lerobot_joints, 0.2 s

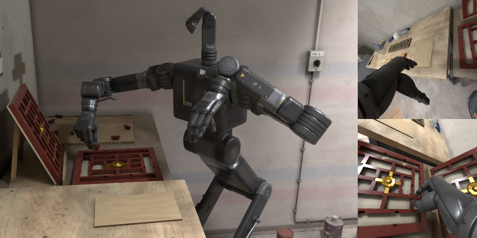R joints 62 62 -56 116 77 -69 19, 438 -214 932, -14 6 -99, 84 54 -9, 1, tips 15 35 125, 16 56 126, 7 45 63, -10 43 56, -22 42 51. L joints 78 69 -39 142 80 -103 64, 338 254 1081, 0 0 -100, -100 0 0, 96, tips 15 12 123, 21 -106 124, 4 -106 125, -13 -107 122, -28 -104 102. Torso joints 276. Base. Camera 1240 1021 1497, -69 -66 -30, -70 72 2
{"right_j1.pos": 61.8, "right_j2.pos": 62.1, "right_j3.pos": -56.0, "right_j4.pos": 116.1, "right_j5.pos": 76.8, "right_j6.pos": -68.6, "right_j7.pos": 18.7, "right_grip.pos": 1, "right_thumb_x.pos": 14.6, "right_thumb_y.pos": 34.7, "right_thumb_z.pos": 124.5, "right_index_x.pos": 15.9, "right_index_y.pos": 56.3, "right_index_z.pos": 125.7, "right_middle_x.pos": 6.7, "right_middle_y.pos": 45.3, "right_middle_z.pos": 62.8, "right_ring_x.pos": -10.0, "right_ring_y.pos": 42.6, "right_ring_z.pos": 56.1, "right_little_x.pos": -21.9, "right_little_y.pos": 42.0, "right_little_z.pos": 51.1, "left_j1.pos": 77.6, "left_j2.pos": 69.1, "left_j3.pos": -39.0, "left_j4.pos": 141.8, "left_j5.pos": 80.0, "left_j6.pos": -103.2, "left_j7.pos": 63.6, "left_grip.pos": 100, "left_thumb_x.pos": 15.0, "left_thumb_y.pos": 12.0, "left_thumb_z.pos": 123.1, "left_index_x.pos": 21.1, "left_index_y.pos": -105.7, "left_index_z.pos": 124.2, "left_middle_x.pos": 4.0, "left_middle_y.pos": -106.2, "left_middle_z.pos": 125.3, "left_ring_x.pos": -12.6, "left_ring_y.pos": -106.9, "left_ring_z.pos": 121.5, "left_little_x.pos": -28.2, "left_little_y.pos": -104.4, "left_little_z.pos": 102.2, "t1.pos": 275.7, "forward.pos": 0.0, "left.pos": 0.0, "turn_left.pos": 0.0}

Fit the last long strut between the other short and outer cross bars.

{"right_j1.pos": 63.9, "right_j2.pos": 51.1, "right_j3.pos": -58.4, "right_j4.pos": 108.0, "right_j5.pos": 78.6, "right_j6.pos": -70.4, "right_j7.pos": 5.3, "right_grip.pos": 0, "right_thumb_x.pos": 17.7, "right_thumb_y.pos": 48.7, "right_thumb_z.pos": 119.5, "right_index_x.pos": 18.2, "right_index_y.pos": 42.2, "right_index_z.pos": 120.6, "right_middle_x.pos": 6.6, "right_middle_y.pos": 45.2, "right_middle_z.pos": 62.6, "right_ring_x.pos": -10.5, "right_ring_y.pos": 42.1, "right_ring_z.pos": 56.6, "right_little_x.pos": -21.5, "right_little_y.pos": 42.1, "right_little_z.pos": 51.2, "left_j1.pos": 77.6, "left_j2.pos": 69.1, "left_j3.pos": -38.9, "left_j4.pos": 141.8, "left_j5.pos": 80.1, "left_j6.pos": -103.2, "left_j7.pos": 63.6, "left_grip.pos": 100, "left_thumb_x.pos": 15.0, "left_thumb_y.pos": 11.9, "left_thumb_z.pos": 123.1, "left_index_x.pos": 21.1, "left_index_y.pos": -105.6, "left_index_z.pos": 124.2, "left_middle_x.pos": 4.0, "left_middle_y.pos": -106.2, "left_middle_z.pos": 125.3, "left_ring_x.pos": -12.6, "left_ring_y.pos": -106.9, "left_ring_z.pos": 121.5, "left_little_x.pos": -28.2, "left_little_y.pos": -104.3, "left_little_z.pos": 102.2, "t1.pos": 275.7, "forward.pos": 0.1, "left.pos": 0.0, "turn_left.pos": 0.0}
